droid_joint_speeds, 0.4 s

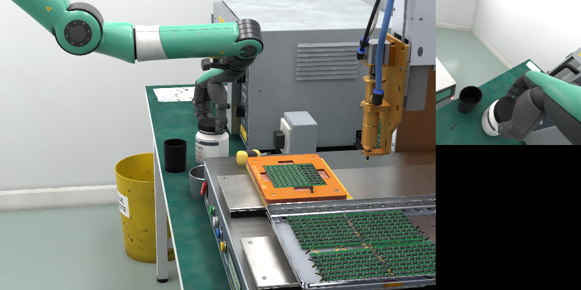R joints 2 40 51 35 -104 -107, 682 83 109, 0 0 -100, -34 94 0, 62, tips 22 17 153, 31 99 154, 5 98 154. Camera 446 -1619 702, 14 92 -36, 99 -14 0

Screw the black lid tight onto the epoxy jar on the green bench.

[0.03, -0.17, 0.30, 0.06, 0.06, 0.33, 0.61, 0.000, 0.000, 0.000, 0.000, 0.000, 0.000, 0.000, 0.000, 0.000]
